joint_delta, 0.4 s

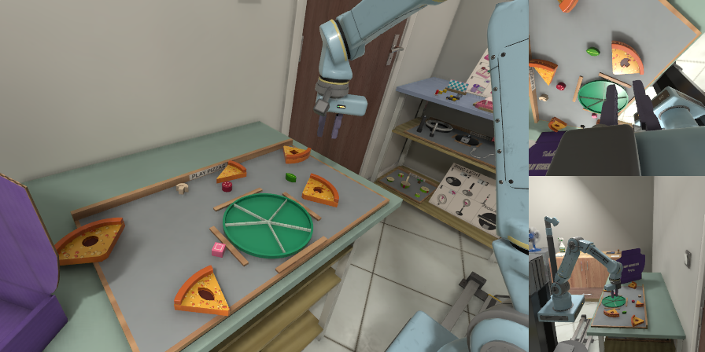R joints 19 24 -3 97 -18 69 8, 523 -180 969, 0 0 -100, -77 -64 0, 21. Torso joints 430. Base. Camera 160 342 1240, 60 -58 -55, -65 -75 8

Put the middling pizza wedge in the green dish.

R479676426323562505748500 B500500500
